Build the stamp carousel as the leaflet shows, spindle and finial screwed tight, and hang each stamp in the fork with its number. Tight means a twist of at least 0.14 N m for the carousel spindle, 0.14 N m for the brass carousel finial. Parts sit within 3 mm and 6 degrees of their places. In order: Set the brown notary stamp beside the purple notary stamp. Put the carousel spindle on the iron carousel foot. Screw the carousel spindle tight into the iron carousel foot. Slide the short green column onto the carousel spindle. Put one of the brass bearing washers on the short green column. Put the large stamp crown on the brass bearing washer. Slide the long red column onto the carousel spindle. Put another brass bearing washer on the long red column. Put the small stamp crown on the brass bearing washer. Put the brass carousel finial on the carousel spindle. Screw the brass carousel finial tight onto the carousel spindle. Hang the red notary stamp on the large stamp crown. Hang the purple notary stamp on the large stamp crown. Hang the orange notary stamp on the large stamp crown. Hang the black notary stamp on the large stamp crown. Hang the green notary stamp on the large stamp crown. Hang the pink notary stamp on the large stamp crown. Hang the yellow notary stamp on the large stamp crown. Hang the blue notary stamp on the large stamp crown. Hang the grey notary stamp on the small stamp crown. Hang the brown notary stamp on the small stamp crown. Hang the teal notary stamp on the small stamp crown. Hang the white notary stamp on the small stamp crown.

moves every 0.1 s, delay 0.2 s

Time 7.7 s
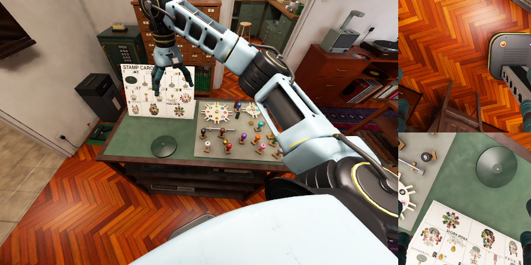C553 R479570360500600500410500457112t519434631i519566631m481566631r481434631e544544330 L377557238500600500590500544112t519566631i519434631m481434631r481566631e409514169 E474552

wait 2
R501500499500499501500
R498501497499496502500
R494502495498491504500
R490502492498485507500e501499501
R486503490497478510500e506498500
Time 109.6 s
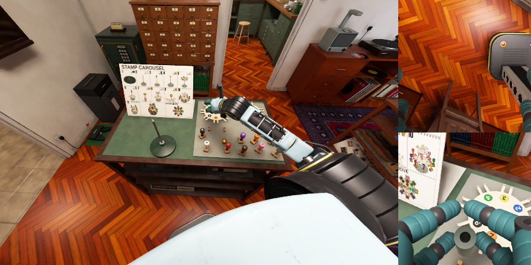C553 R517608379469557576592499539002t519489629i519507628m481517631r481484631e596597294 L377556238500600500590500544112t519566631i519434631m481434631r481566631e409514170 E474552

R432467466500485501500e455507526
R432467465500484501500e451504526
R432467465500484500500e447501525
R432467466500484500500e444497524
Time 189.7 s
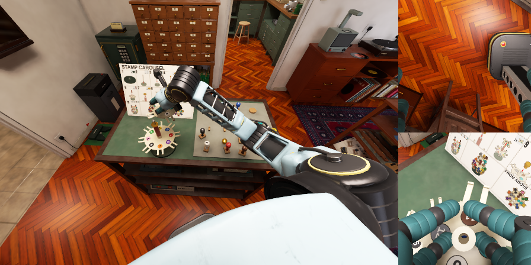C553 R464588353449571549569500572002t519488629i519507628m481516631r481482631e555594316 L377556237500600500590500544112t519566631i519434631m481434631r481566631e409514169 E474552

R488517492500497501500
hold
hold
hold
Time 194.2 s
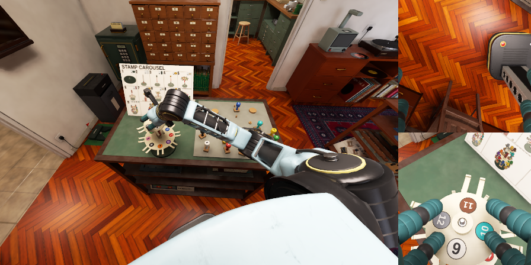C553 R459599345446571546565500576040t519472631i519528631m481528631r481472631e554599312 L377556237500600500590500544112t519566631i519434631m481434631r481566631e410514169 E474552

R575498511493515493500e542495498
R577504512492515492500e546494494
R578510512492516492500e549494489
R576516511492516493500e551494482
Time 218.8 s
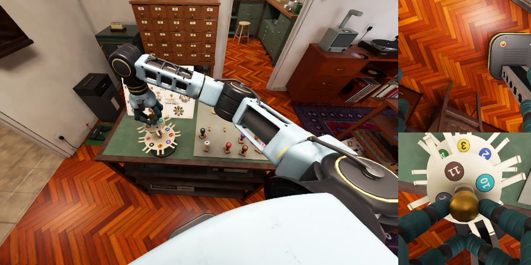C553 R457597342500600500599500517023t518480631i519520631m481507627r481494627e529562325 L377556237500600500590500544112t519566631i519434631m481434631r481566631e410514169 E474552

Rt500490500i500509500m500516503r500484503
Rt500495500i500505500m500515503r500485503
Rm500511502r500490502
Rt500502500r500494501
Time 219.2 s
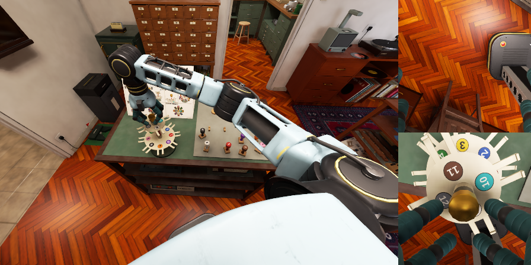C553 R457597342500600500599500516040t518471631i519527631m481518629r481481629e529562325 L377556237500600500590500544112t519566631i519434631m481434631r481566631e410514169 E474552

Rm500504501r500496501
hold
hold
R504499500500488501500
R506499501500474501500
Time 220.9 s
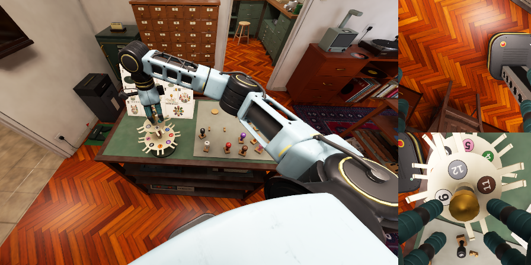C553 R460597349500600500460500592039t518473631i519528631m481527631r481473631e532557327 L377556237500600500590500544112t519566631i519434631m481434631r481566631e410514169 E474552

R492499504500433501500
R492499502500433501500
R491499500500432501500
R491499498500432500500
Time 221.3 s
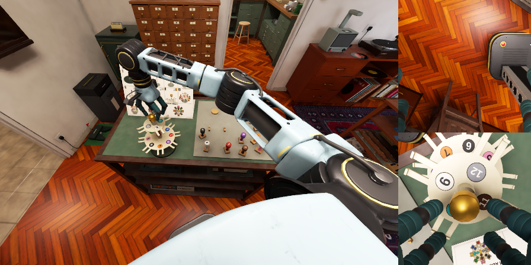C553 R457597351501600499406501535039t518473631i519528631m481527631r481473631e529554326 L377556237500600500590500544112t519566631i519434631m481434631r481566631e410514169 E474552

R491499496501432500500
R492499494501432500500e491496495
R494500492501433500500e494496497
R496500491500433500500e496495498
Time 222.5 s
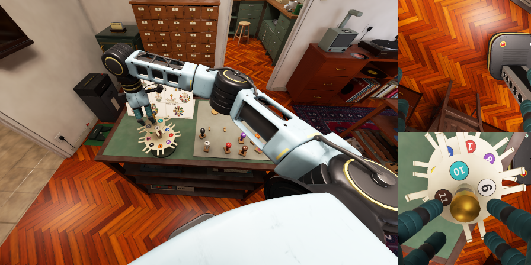C553 R452597345501600501544500410039t518473631i519528631m481527631r481473631e525553324 L377556237500600500590500544112t519566631i519434631m481434631r481566631e410514169 E474552

Rt500505499i500492498m500491498r500509498
Rt500511496i500482493m500482493r500518493
R501500500500500500500t500519491i500471486m500473486r500527486
R501499500500502500500t500520491i500470485m500475487r500525486
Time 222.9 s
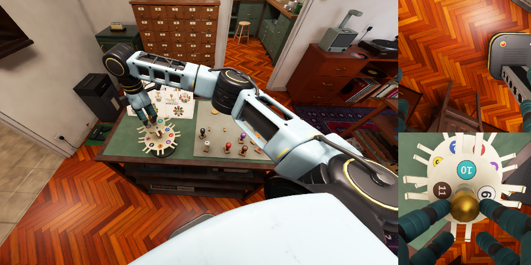C553 R452597344500600500565500424025t518480631i519521631m481519631r481482631e526553325 L377556237500600500590500544112t519566631i519434631m481434631r481566631e410514169 E474552

R500499501500513500500t500521491i500469485m500483491r500517491e496495499
R499499503500528500500
R499499506500546500500
R499499508500560500500
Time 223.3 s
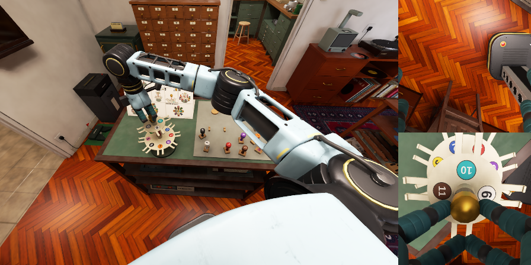C553 R452597344500600500562500421021t518482630i519519630m481506625r481495625e526553324 L377556237500600500590500544112t519566631i519434631m481434631r481566631e410514169 E474552

R500499510500568500500
R502499511501571500500
R505499510501572500500e499500499
R507499509501573500500e500498501
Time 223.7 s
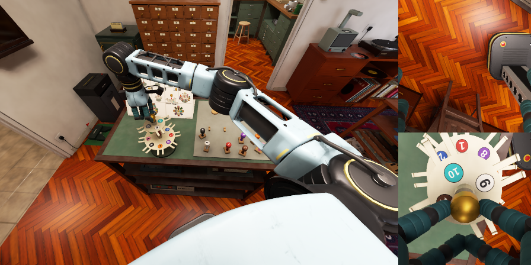C553 R451597346500600499504499400021t518482630i519519630m481506626r481495626e524552323 L377556237500600500590500544112t519566631i519434631m481434631r481566631e410514169 E474552

R509499508500573500500
R511499507500573500500
R512499504500572500500
R513499502500572500500
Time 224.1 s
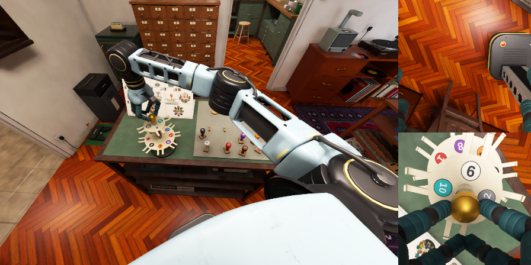C553 R453597350500600500427500432021t518482630i519519630m481506626r481495626e524552324 L377556237500600500590500544112t519566631i519434631m481434631r481566631e410514169 E474552

R513499499500572500500e512504505
R513499498500573500500e510504505
R512499495500573500500e511503505
R511499493499573500500
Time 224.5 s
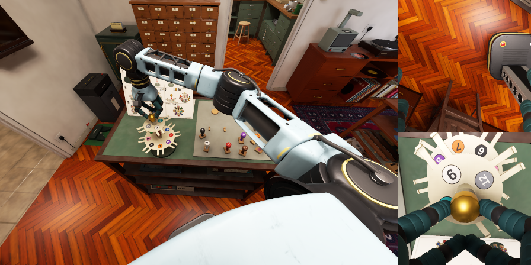C553 R456597351500600500401500511021t518482630i519519630m481506626r481495626e528554325 L377556237500600500590500544112t519566631i519434631m481434631r481566631e410514169 E474552

R509499491499573500500
R507499490499573500500
R505499489500573500500
R503499488500573500500
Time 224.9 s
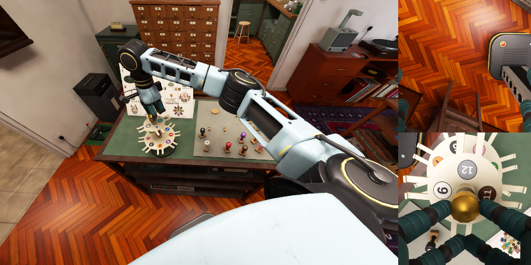C553 R459597350500600500435500576021t518482630i519519630m481506626r481495626e532556327 L377556237500600500590500544112t519566631i519434631m481434631r481566631e410514169 E474552

R500499488500573500500e498504499
R498499489499573500500
R496499490500572500500
R494499492500571501500
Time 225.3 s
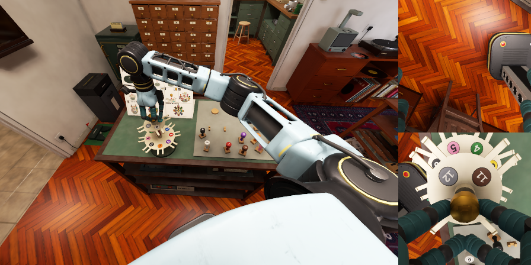C553 R460597346500600500515500599021t518482630i519519630m481506626r481495626e533559327 L377556237500600500590500544112t519566631i519434631m481434631r481566631e410514169 E474552

R494499494500562500500
R495499496500550500500t500515494i500476489m500488493r500512493
R497499497500531500500t500505498i500491497m500496498r500504498
Rt500499500i500501500m500501500r500499500
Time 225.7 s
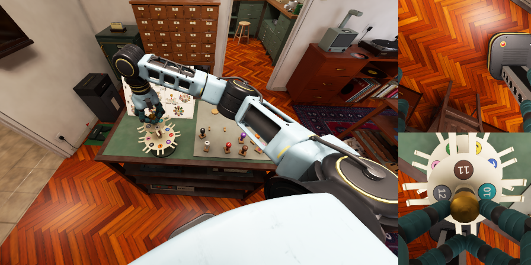C553 R458597343500600500588500547021t518482630i519519630m481506626r481495626e531561326 L377556237500600500590500544112t519566631i519434631m481434631r481566631e410514169 E474552

Rt500497500i500503500m500503500r500497500
Rt500495500i500505500m500505500r500495500
Rt500491501i500509500m500514503r500485503
Ri500506500m500516504r500483504
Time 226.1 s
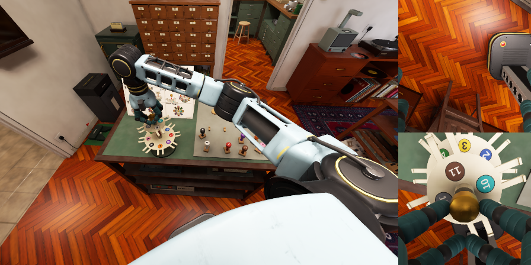C553 R457597342500600500598500521025t518479630i519521631m481507626r481493627e529562325 L377556237500600500590500544112t519566631i519434631m481434631r481566631e410514169 E474552

Rt501497501m500515504r500485504
R502500500r500490502
Rm500506501
hold
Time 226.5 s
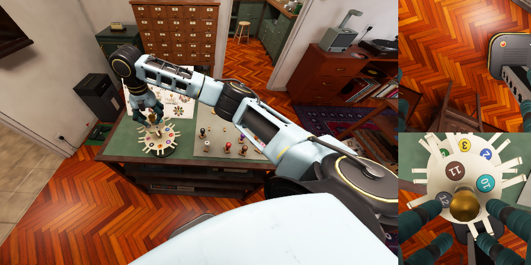C553 R457597342500600500598500521040t518471631i519528631m481521630r481478630e529562325 L377556237500600500590500544112t519566631i519434631m481434631r481566631e410514169 E474552

hold
R504499500500487500500
R506499501500473500500e505494503
R508499503500454500500
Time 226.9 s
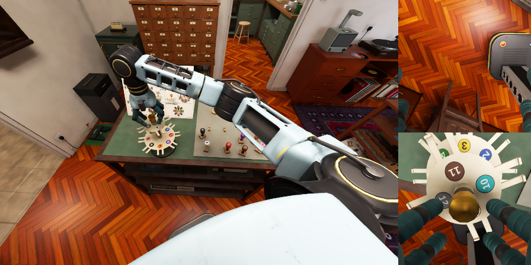C553 R457597342500600500598500522039t519473631i519528631m481527631r481474631e529562325 L377556237500600500590500544112t519566631i519434631m481434631r481566631e410514169 E474552

R509499505500440500500
R510499507500432500500
R508499509500429500500
R506500510500428500500
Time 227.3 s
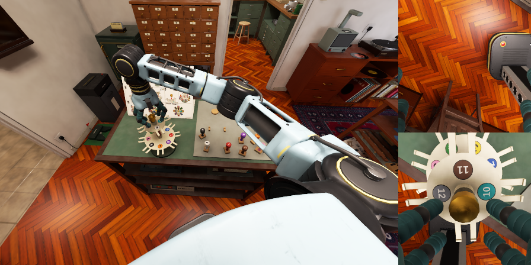C553 R459597343500600500578500562039t519473631i519528631m481527631r481473631e531560326 L377556237500600500590500544112t519566631i519434631m481434631r481566631e410514169 E474552

R504500511500428500500
R501499511499427500500e498492499
R499499510499427500500e495489499
R496499509500427500500
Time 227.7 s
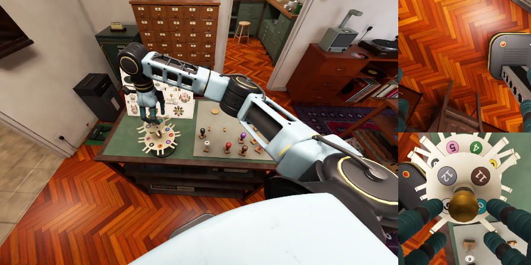C553 R460597347500600500505500600039t519473631i519528631m481527631r481473631e533559327 L377556237500600500590500544112t519566631i519434631m481434631r481566631e410514169 E474552

R494500508500428501500
R492499507500428501500
R491499505500428501500
R491499502500428500500
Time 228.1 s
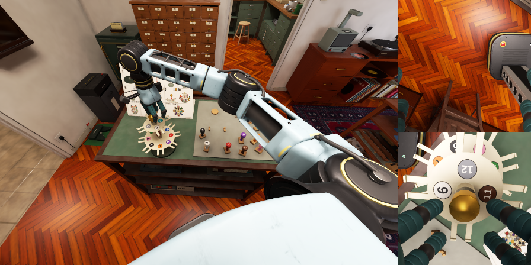C553 R459597350500600500428500569039t519473631i519528631m481527631r481473631e531556326 L377556237500600500590500544112t519566631i519434631m481434631r481566631e410514169 E474552

R490499499501427500500e487492494
R490499497501427500500
R491499495500427501500
R493500493500428500500
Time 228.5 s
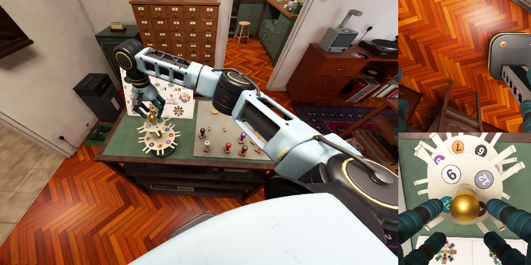C553 R455597351500600499400500491039t519473631i519528631m481527631r481473631e526554325 L377556237500600500590500544112t519566631i519434631m481434631r481566631e410514169 E474552

R494499491500428501500
R496499490500428500500
R498499488500428500500e500496500
R501500488500428500500
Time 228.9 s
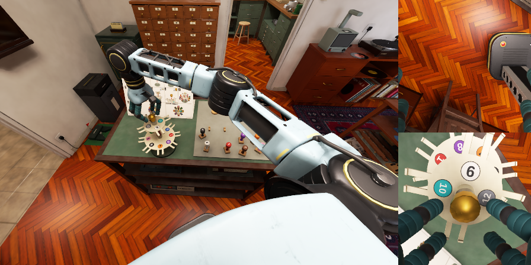C553 R452597349501600500442500419039t519473631i519528631m481527631r481473631e524553323 L377556237500600500590500544112t519566631i519434631m481434631r481566631e410514169 E474552

R503499488500429501500
R504500490500438501500
R505500492500451500500t500506500i500495501m500495501r500505501
R504500495500469500500t500511500i500489501m500489501r500511501
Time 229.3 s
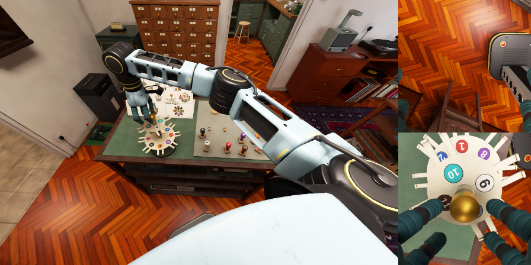C553 R452597346501600500523500403039t519473631i519528631m481527631r481473631e524552324 L377556237500600500590500544112t519566631i519434631m481434631r481566631e410514169 E474552

R503499497t500508500i500491500m500492500r500508500
Rt500506498i500490497m500491497r500509497
Rt500512495i500482492m500482492r500518492
Rt500520491i500471486m500473486r500527486
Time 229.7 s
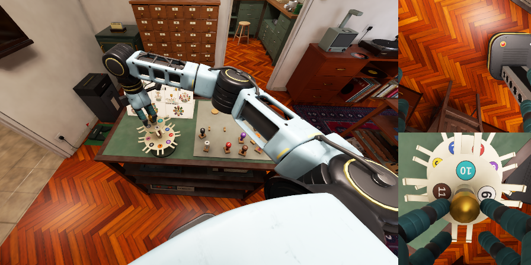C553 R452597344500600500563500423025t519480632i519521632m481520631r481480631e526552324 L377556237500600500590500544112t519566631i519434631m481434631r481566631e410514169 E474552

R501499500500502500500t500520491i500471485m500476487r500524487
R500498501500513500500t500522491i500470485m500483491r500517491
R499498503500528500500
R499498506500546500500i500469485m500485492e493496497
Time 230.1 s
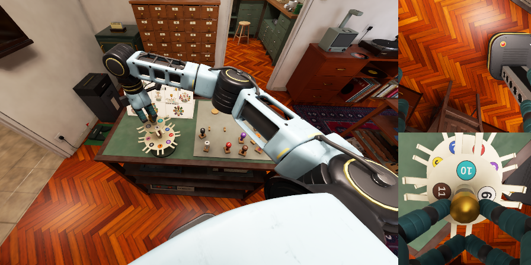C553 R452597344500600500564500423021t519482630i519519630m481506625r481495625e526552324 L377556237500600500590500544112t519566631i519434631m481434631r481566631e410514169 E474552

R499499508500560500500
R501499509501568500500
R503499510501571500500
R505499510500572500500
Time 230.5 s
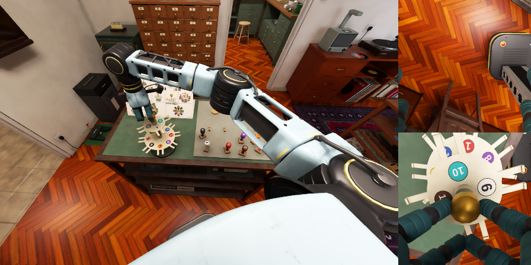C553 R452597345500600500532500405021t519482630i519519631m481506626r481495626e524552324 L377556237500600500590500544112t519566631i519434631m481434631r481566631e410514169 E474552

R507499509500573500500
R509499508500573500500e503499502
R511499506500573500500
R512499504500572500500
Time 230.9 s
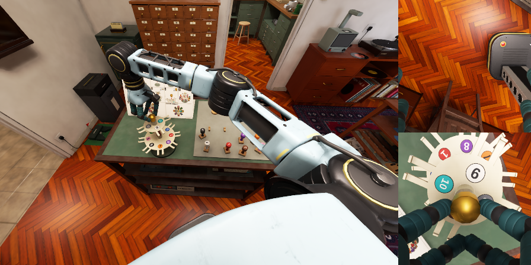C553 R452597349500600499442500418021t519482630i519519631m481506626r481495626e524553323 L377556237500600500590500544112t519566631i519434631m481434631r481566631e410514169 E474552

R512499502500572500500
R513499500500573500500
R513499497500573500500
R512499495500573500500e511503505
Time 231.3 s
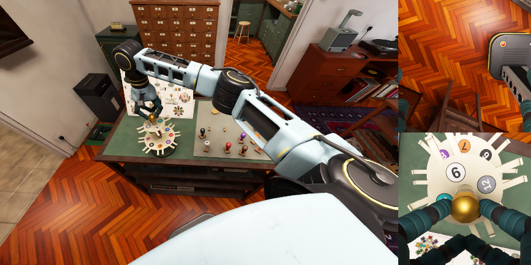C553 R455597351500600500400500490021t519482630i519519631m481506626r481495626e527554325 L377556237500600500590500544112t519566631i519434631m481434631r481566631e410514169 E474552

R511499493499573500500
R509499491499573500500
R507499490499573500500
R505499489500573500500
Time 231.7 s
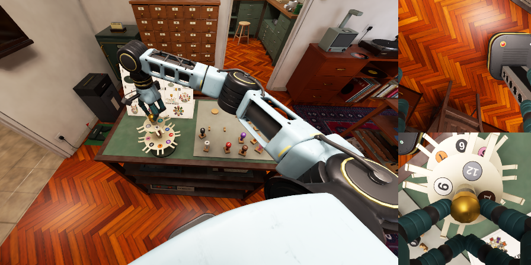C553 R459597350500600500428500569021t519482630i519519631m481506626r481495626e531555327 L377556237500600500590500544112t519566631i519434631m481434631r481566631e410514169 E474552

R503499489500573500500
R500499489500572500500e499506498
R498499489500572500500e495503498
R496499490500573500500
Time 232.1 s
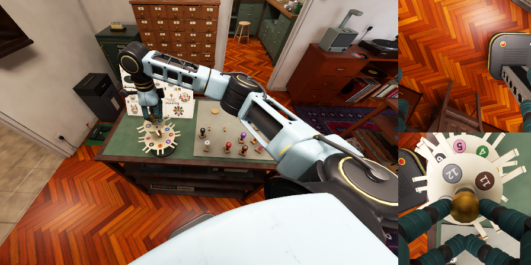C553 R460597346500600500505500600021t519482630i519519631m481506626r481495626e533558327 L377556237500600500590500544112t519566631i519434631m481434631r481566631e410514169 E474552

R494499492500571500500
R494499494500562501500
R495499496500550501500t500516494i500476490m500488494r500512494
R498499497500531500500t500505498i500491497m500496498r500504498
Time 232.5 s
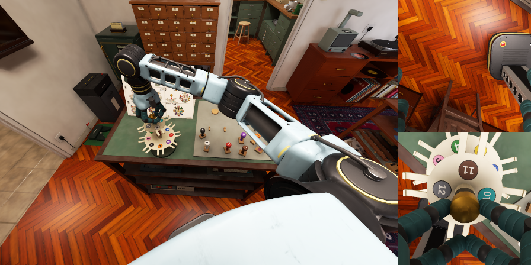C553 R459597343500600500579500562021t519482630i519519631m481506626r481495626e532560326 L377556237500600500590500544112t519566631i519434631m481434631r481566631e410514169 E474552

R500499498500516500500t500499500i500501500m500501500r500499500
Rt500497500i500503500m500503500r500497500
Rt500496500i500505500m500505500r500495500
Rt500491500i500509500m500514503r500485503
